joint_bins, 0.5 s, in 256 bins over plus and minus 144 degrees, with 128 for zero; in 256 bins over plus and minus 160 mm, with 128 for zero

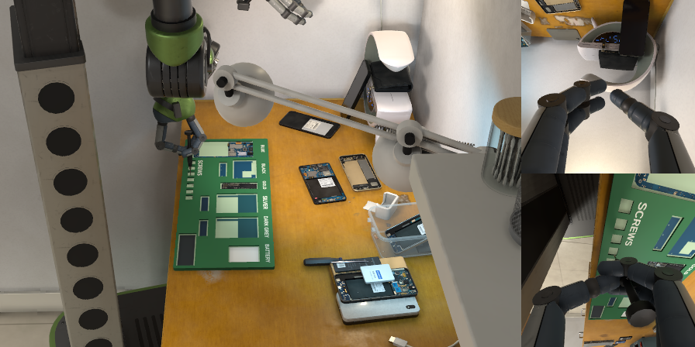R joints -72 -3 77 30 -101 76, 125 32 60, 6 -30 -95, 100 2 5, 0, tips 0 4 125, 12 -1 128, -12 4 128. L joints -18 -31 128 -46 -57 -60, 438 165 303, 71 -29 -64, 35 94 -4, 4, tips 0 11 146, 12 -10 147, -12 -10 147. Torso joints 792. Base. Camera -116 -1398 1054, 23 78 -58, 96 -28 0

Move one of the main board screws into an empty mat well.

128 129 126 128 129 127 0 128 128 128 128 128 128 128 128 128 128 128 128 128 128 128 9 128 128 128 128 128 128 128 128 128 128 128 128 128
